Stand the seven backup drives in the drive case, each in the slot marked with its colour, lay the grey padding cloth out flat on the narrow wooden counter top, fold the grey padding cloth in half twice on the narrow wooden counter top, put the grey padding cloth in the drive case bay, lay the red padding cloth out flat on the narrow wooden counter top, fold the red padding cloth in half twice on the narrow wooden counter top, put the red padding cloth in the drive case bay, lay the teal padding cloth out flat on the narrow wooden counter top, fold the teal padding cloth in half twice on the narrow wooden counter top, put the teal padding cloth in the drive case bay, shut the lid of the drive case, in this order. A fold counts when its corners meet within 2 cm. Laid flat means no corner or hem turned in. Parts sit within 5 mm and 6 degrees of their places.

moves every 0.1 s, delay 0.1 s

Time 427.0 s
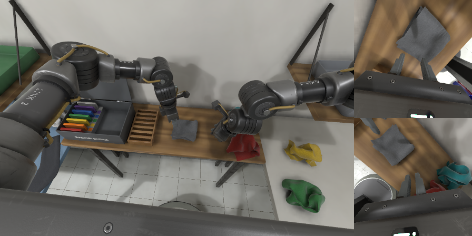C554 R542640338485589544564475573013e609556315 L499655356513599499523496403043e437562338 E506554

L517504495501516506500
L518504496501516505500
L517504496501516505500
L515505497501514505500
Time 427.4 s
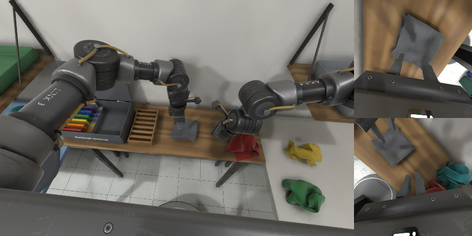C554 R542640338485589544564475573013e609556316 L506657354505600499500499400046e450561337 E506554

L511506498501511504500
L507509498501507502500
L502511499
L500512500
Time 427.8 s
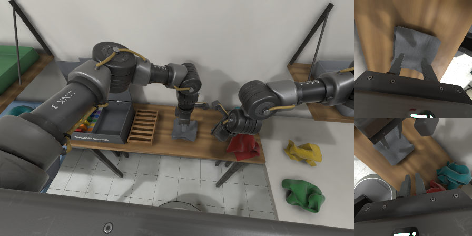C554 R542640338485589544564475573013e609556316 L511659353500600499483499401046e460561335 E506554

L499512500
L500512500
L500511500
L500510500
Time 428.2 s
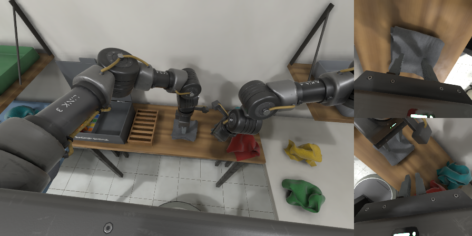C554 R542640338485589544564475573013e610556315 L511664353500600500483500401046e462565334 E506554

L500508499
hold
hold
hold
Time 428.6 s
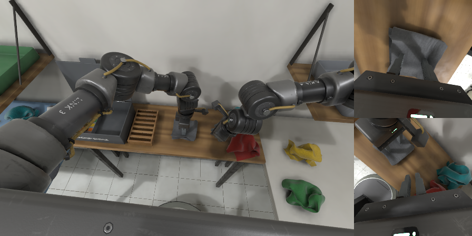C554 R542640338485589544564475573013e610556316 L511667353500600500483500401046e462567334 E506554

L500502500499497500500
L499502500499494500500
L498502501500490500500
L497502502500486500500e497501500
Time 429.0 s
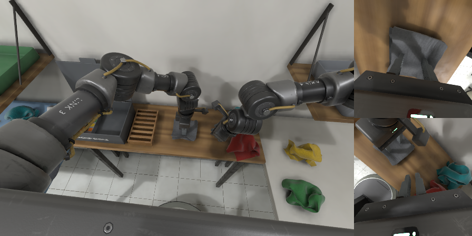C554 R542640338485589544564475573013e609556316 L511667353500600500488500401046e462568334 E506554

L496502502499483500500
L496502503499481500500
L496502503500481501500
L496502503500481501500
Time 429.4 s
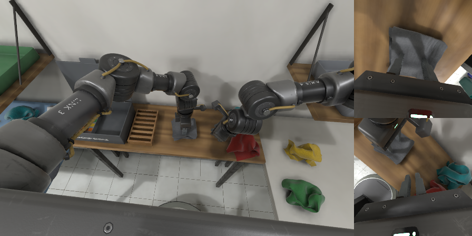C554 R542640338485589544564475573013e609556316 L510667354500600500508500400046e461568334 E506554

L496502502499481500500
L496502502499481500500
L496502503500481500500
L496502502500481500500
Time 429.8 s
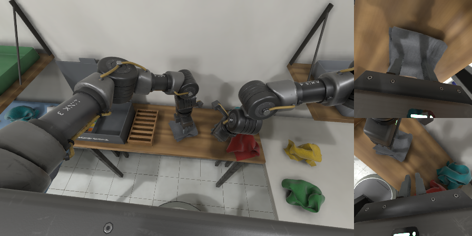C554 R542640338485589544564475573013e609556316 L509667355500600500534500406046e459570334 E506554

L496502502499481500500
L496502502499481500500
L496502502499481500500
L496502503500481500500
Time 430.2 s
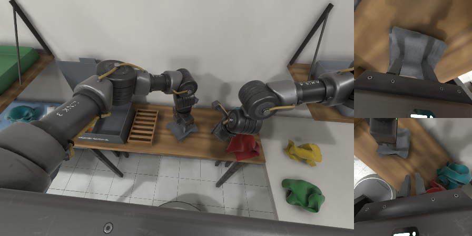C554 R542640338485589544564475573013e609556316 L508667356500600500557500418046e458572334 E506554

L496502503500481500500
L496502502499481500500
L497502502499481500500
L497502502500481500500e499502500
